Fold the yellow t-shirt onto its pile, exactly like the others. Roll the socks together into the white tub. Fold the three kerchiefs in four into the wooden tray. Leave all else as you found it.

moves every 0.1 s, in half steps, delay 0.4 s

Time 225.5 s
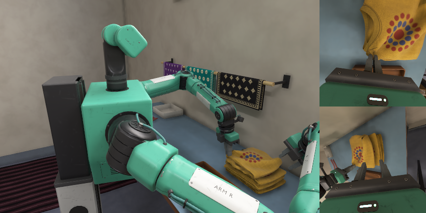C518 R620619429493580559538557427040e565598329 L582636476517598506533500406004e536561556

L489518510e497508505
L492512506e500502500
hold
hold
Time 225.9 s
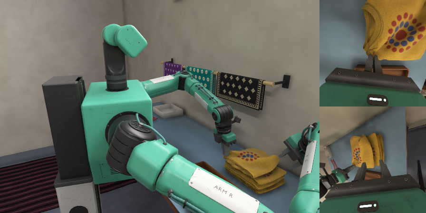C518 R620619429493580559538557427040e565598329 L579638478517598506533500406004e534562559

hold
hold
L497498505500500500512
L493498511500500500524
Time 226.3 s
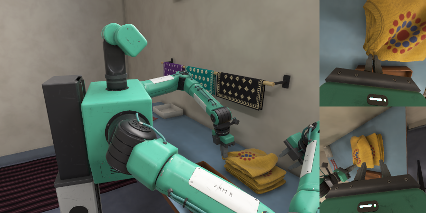C518 R620619429493580559538557427040e565598329 L578640479517598506533500406004e534563560

L490500514
L490498514500500500513
L492498515
L492496515
L489484518
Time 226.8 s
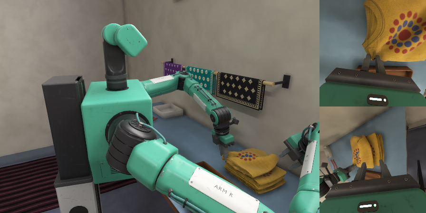C518 R620619429493580559538557427040e565598329 L578640480517598506533500406027e533563561

R497500503 L486468521
R495506513 L489454518
R494514525500498502503 L491448512500502500500
R494520530497498503500 L494454507501514496500
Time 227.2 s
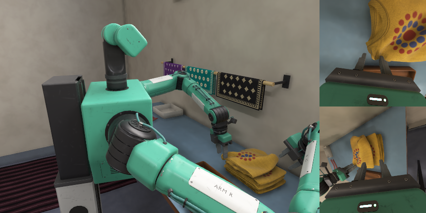C518 R620619429493580559538557427040e565598329 L577640483517598506533500406040e531563563

R494520530497498503500 L493466502500526492500e485478511
R492518531 L494474500501532488500
R493518529500498502500 L494474500501532488500
R493518529500498502500 L492474498501532488500
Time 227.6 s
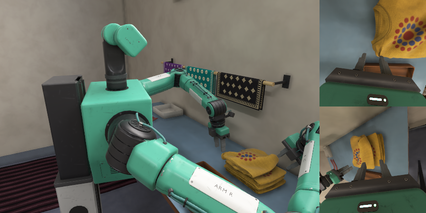C518 R620620432492580559538557427043e565599331 L575632487517598506533500405040e527559567

R494520530500498502503 L492474500501532488500
R494520530498498501500 L494476500499532487500
R493518529497498503500 L494476500499530489500
R496510517 L496484501500518494500
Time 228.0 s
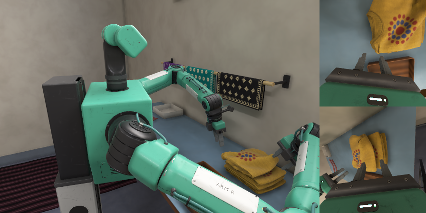C518 R619625438489581558537557427043e567601336 L574626487525597502512499401040e524555570

L498492500501506496500
R499500498
hold
hold
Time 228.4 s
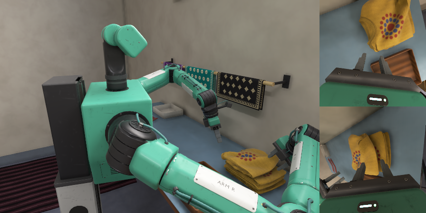C518 R618629444487581557537557427046e569602341 L573621487533594496489499401040e519554574

hold
L498500500
R500498498
hold
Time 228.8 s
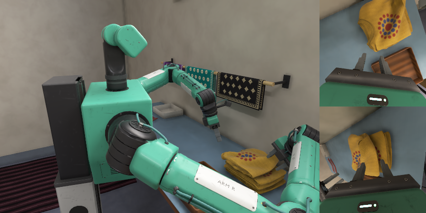C518 R618630445487581557537557427046e569603342 L573620487534594495486500401040e518553575

hold
L498498500
hold
L507498487502492500500
L522500464505480503500
L534502447507470504503e571486425
L538502442508468502500e571486415
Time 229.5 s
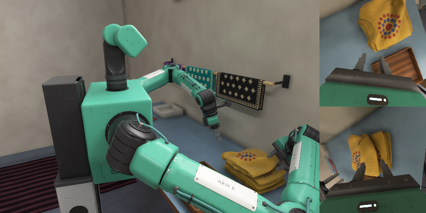C518 R618630445487581557537557427046e569603342 L573620487534594495486500401040e518553575

L535502445508468502500e566494414
L532504448508466502500e559498416
L531506450508466502500e553498414
L531508452508468502500
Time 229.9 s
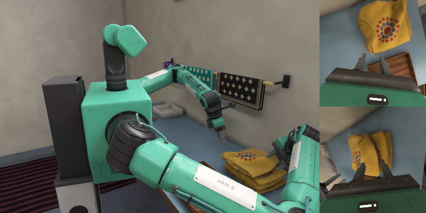C518 R618630445487581557537557427046e569603342 L577621481532595502499502400043e527552566

R506498508499500498500 L531508452508468502503
R521500524497500495500 L530510454508466502500
R530502535495500495500 L530512454507474504500
R529504538493502494500 L530516454509488506500
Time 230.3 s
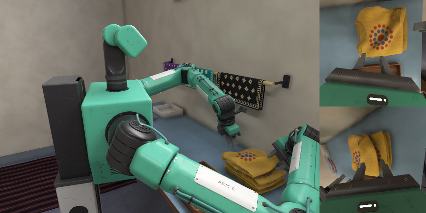C518 R618630445487581557537557427046e569603342 L583622471529595513520507402043e539550548

R526506534493502494500 L530520454509496506500
R522508528493502494500 L531526452509500506500
R517508523493502494500 L525530459511500507500e517524424
R510508519493502494500 L518530470511500507500e513524433
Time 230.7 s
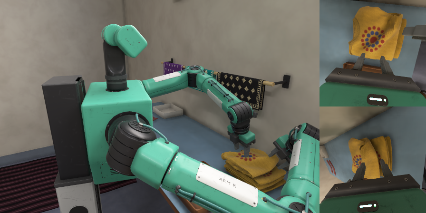C518 R621631448488582556538555426046e572602347 L590624460522594525543514411046e548552531

R502512515495502495500 L511528482507500506500e507522456
R497514514 L503530495
R495516511 L500526502
R496518509 L497524503
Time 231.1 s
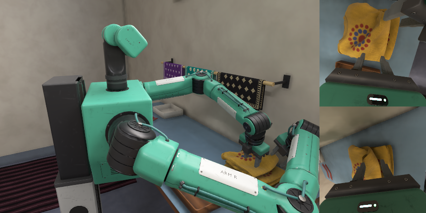C518 R628633455492586551540550423046e574600355 L598630449515593533545524414046e552557514

R494522507 L496526501
R495526503 L496526501
R495520503500500500488 L498520501500500500488
R495508505 L497508505
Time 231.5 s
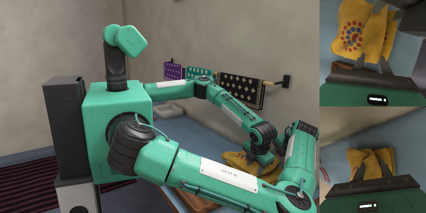C518 R628636457494587549540547421046e575601357 L600636447512593536544528415046e553561509

R494500507498500500487 L494502507500500500481
R494500509 L494500509
R494498509500500500490 L496498509500500498490
R494498507 L496498509500500498490
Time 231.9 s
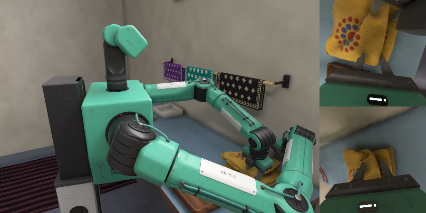C518 R628641458494587549540547421036e574603358 L599641447512593536544527414042e554564508

R494498507500500498493 L494498507500500500493
R494498507500500498493
R497498505500500500500 L495500503
hold
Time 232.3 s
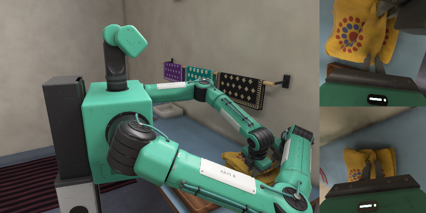C518 R627641459494587549540547421014e574603359 L599642448513592536544527414014e554564510

L497500503
hold
hold
hold
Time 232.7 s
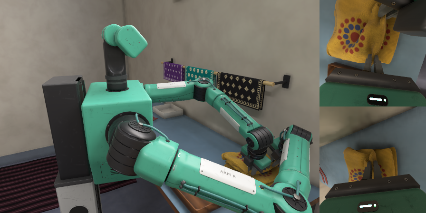C518 R626641460495587549540547421007e574603359 L598642449513592536544527415008e553564510

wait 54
R497498503
hold
hold
hold
R502480499504500501500 L499480498
R506462493507500504500 L502462492502500500500
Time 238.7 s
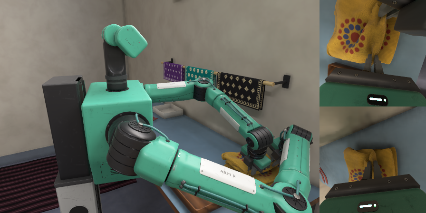C518 R626641460495587549540547421007e574603359 L598642449513592536544528415008e553564511

R509456490507500504500 L505456489504500501500e499474481
R509462490507500504500 L507460489
R511474490509500504500 L507470489501500502500
R511484488509500504500 L507482487501500502500
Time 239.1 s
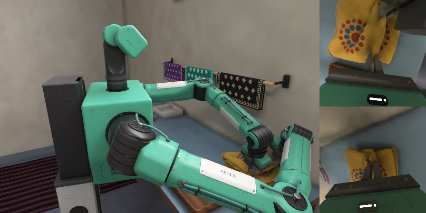C518 R627639460494586551540549422007e574603359 L599639449512592536544528415008e553564511

R512494486509500504500 L508492485504500501500
R512500485507500504500 L508498484
R512506485507500504500 L509506480502500500500
R512508485510500502500 L511508482502500500500
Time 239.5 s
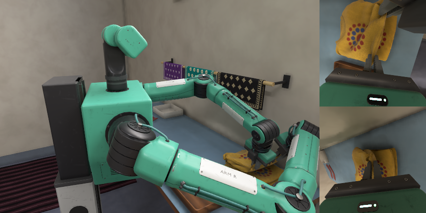C518 R629633458491583555538554425007e575601358 L600633446511592538544530415008e553559507

R509514488509500504500 L508510484504500501500
R505516489507500504500 L505512489
R501514496507500504500 L502516492503500503500
R500516498 L500518498503500503500
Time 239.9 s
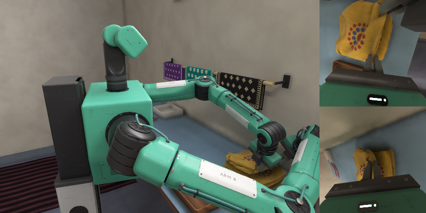C518 R632633455489579560537559428007e574603356 L602633443510591540543532416008e554560501

R498520501504500501500 L498520500504500501500
R498520501504500501500 L498522500504502501500
R498512501 L498514501
L498504501
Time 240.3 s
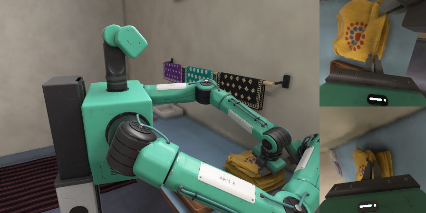C518 R634637452486575565535565432007e573606355 L604636440509590543543535417008e554563496

hold
R498498501
hold
R498500501500500500508 L498498501500500500507
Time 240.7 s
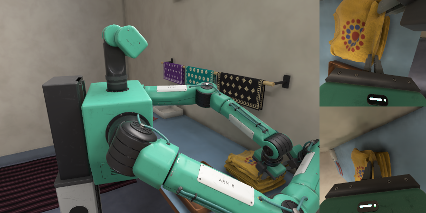C518 R634640452485573566534567434007e572608355 L604640439508589544542537417008e554566493

R498498500 L498498500
R501498496500500500513 L499498496500500500518
R502496492 L502496492
R502492490 L502494490500500500520
R507482481 L503482488
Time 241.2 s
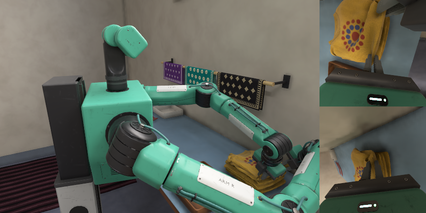C518 R634641452485573566534567434013e572608355 L604640439508589544542537417008e554566493

R514472470500500500504 L505470489500500500506e496484483
R518458463 L505452489
R518450461 L500440492499500498500
R515456467 L483442502494500492500
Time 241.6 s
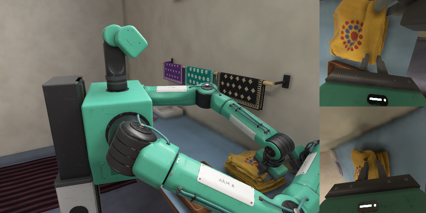C518 R635640450485573566534567434026e572608355 L605640437508589545542538417028e554567491

R510468476 L464446518486500488503
R502482490 L454452527483500485500
L451456529481502485500
L449464528483502485500e489468582
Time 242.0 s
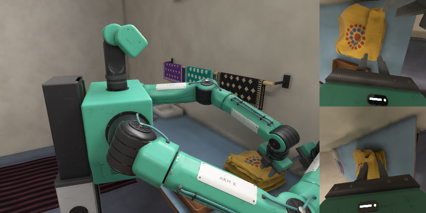C518 R638633443485573567534567434030e572603352 L606631435508589544542537417030e553562489

R496498499 L448472532483502487500e486472579
R485492496497502497500 L447482536488508491500
R473484493495502497503 L446488540493516496503
R467480492493500494500 L444490539496520499500
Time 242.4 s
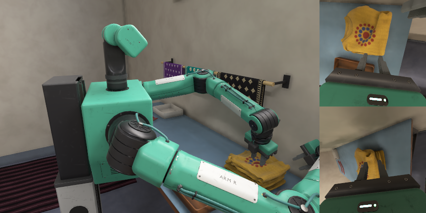C518 R640629440485573566534567434030e573601351 L597620440520592533544521413033e553553506

R466480489493500494503 L445492544496520499500
R465480491493500496500 L445492546494520499500
R467482492493500496500 L444492550494520500500
R467480493493500496500 L441492553496522501500e467492574
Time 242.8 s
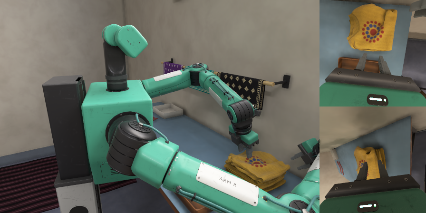C518 R637627439487575565535565432033e572601348 L587617448528593523538512408036e549548522

R465480491493500496500 L440494555496520499500
R465480491493500496500 L440494557496520499500
R468480490493500496504 L439496559496520499503
R467480492493500494500 L438496563496520499500
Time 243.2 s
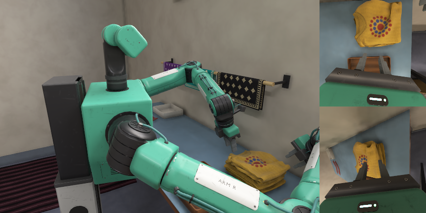C518 R631624437490578561537560429034e570600341 L577615456532593516526508404036e544547537

R467480492493500494505 L436496564494520499500
R465480493493500496500 L435496568494520499500e421508591
R465480491493502496506 L435496570494522499500e409508590
R466482489493500496500 L434496574496522499500
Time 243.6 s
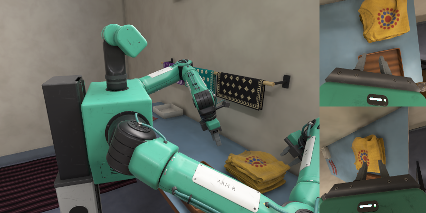C518 R624619435493582557538555426034e569597336 L563614469535593508509505401039e535546554

R469482490493500496500 L439496569496518499500
R481488495 L462498544498512500500
L486500515
hold
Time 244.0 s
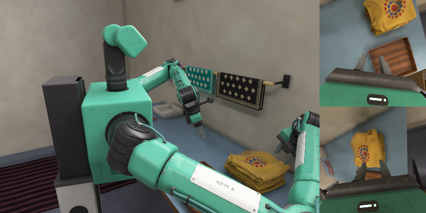C518 R618616433496585553539550423040e567595332 L552614482537593500495501400039e518547573

L501500496
hold
hold
hold
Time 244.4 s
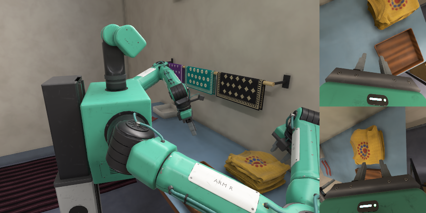C518 R614614432498587550540547421040e567593330 L544614492537593495486500401039e503551585

hold
hold
hold
R496498499
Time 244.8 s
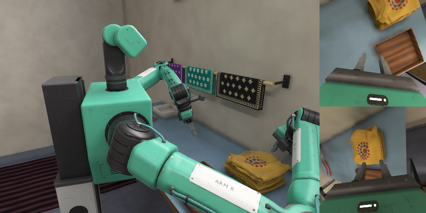C518 R614614432498586550540547421040e567593330 L544614492537593495486500401039e503550584

R497498497
hold
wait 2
B499502500
B496509500
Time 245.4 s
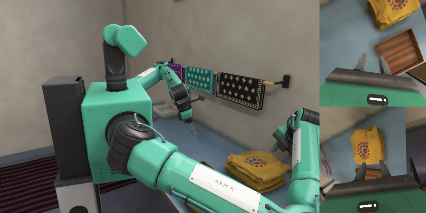C518 R614614432498586550540547421040e566593330 L544614492537593495486500401039e504550584

B491520500
B486530500
B482540500
B478548500
B475554499
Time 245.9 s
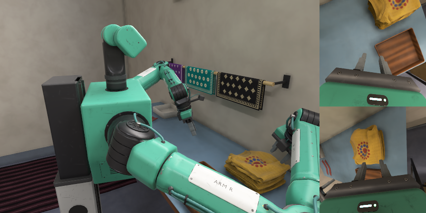C518 R613614433497586550540547421040e566593331 L543614493537593495486500401039e503550586

B473558499
B472561500
B472562500
B472561500
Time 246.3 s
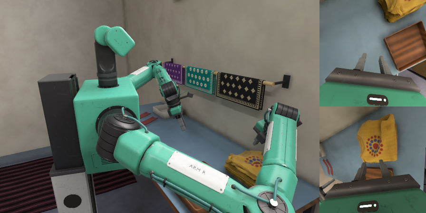C518 R600614449498586550540547421040e555593345 L530614509537593495486500401039e492550600

B473559500
B475554500
B478547500
B481540500
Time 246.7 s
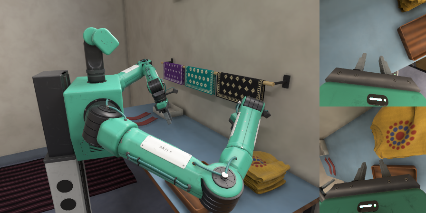C518 R583614471498586550540547421040e538593367 L513614531537593495486500401039e475550621

B486531500
B491521500
B495511500
B498506501
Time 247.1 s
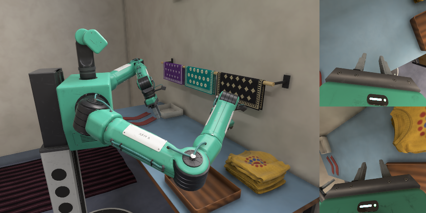C518 R568614491498587550540547421040e523593387 L498614551537593495486500401039e460551641

B498510503
B497520507
B495531511
B493540514
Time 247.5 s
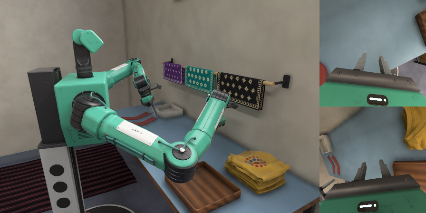C518 R563614498498587550540547421040e516594395 L494614558537593495486500401039e454551650

B492548517
B490555520
B489560522
B488565523
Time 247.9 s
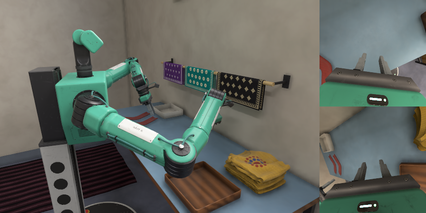C518 R560614509496586550542547422040e515593405 L489614568537593496488500401039e448551658

B488568524
B488570525
B487570526
B488567525
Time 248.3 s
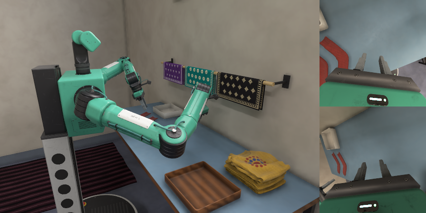C518 R551614537494586550546547425040e511593432 L477614591537593498493500400039e430550681

B488565524
B489561522
B490555520
B492548517
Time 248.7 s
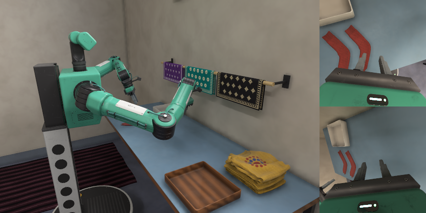C518 R534614580490587549552547428040e504593467 L456614628537593501502500400039e405550710

B493541515
B494532511
B496522508
B498511504
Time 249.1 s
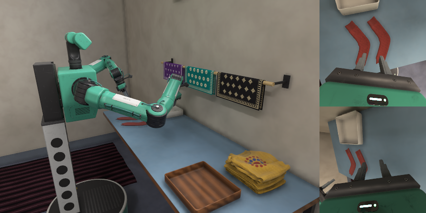C518 R518614611487587548556546432040e496593498 L437614655537593503508500400039e381550734

hold
hold
hold
hold
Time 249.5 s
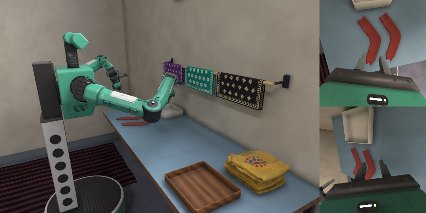C518 R510614626486587548558546433040e490593515 L428614667537593504511500401039e367550746

hold
R491504510499486496500 L496506491501512502500
R487514517496472491500 L499512481505526505500
R484518523495466488500 L500516477505532505500
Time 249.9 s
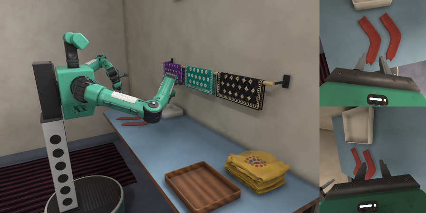C518 R511614625485586548558547434040e490593515 L428614666537593504511500401039e366551747

R484516523495466488500 L498516477505532505500
R482516522497466489500 L496516476505532505500
R482516522497466489500 L496516476505532505500
R482516522497466489500 L498516477505532505500
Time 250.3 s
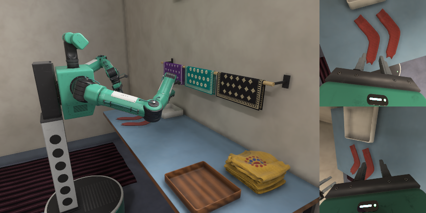C518 R509616628483588544568543441040e490594519 L428616664535594502499502400039e368551746

R482514522495466488500 L498516477505532505500e528500487
R484514523495468488500 L498516477505532505500e528496487
R482516522497468489500 L498516477505530505500
R482516522497466489500 L497516479505530505500
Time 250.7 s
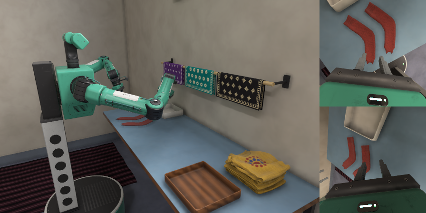C518 R506619633480590538582537457040e492594526 L428619660532595498479505402039e373552745

R484516523497466489500 L498516477505532505500
R482516522497466489500 L498516477504532507500
R482516522497466489500 L496516476506532508500
R484516523495468488500 L496516476507530506500
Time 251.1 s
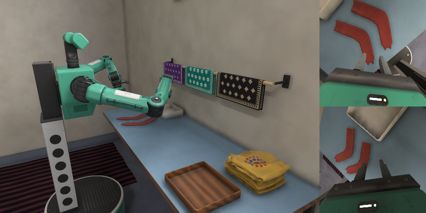C518 R502623638479593529594527480040e493594534 L428623655526596495454508411039e379552743

R484514523495468488500 L498516477505530505500
R482514522497466489500 L498516477505532505500
R482516522497466487500 L498516477505532505500
R484516523497466489500 L498516477505532505500e532500479
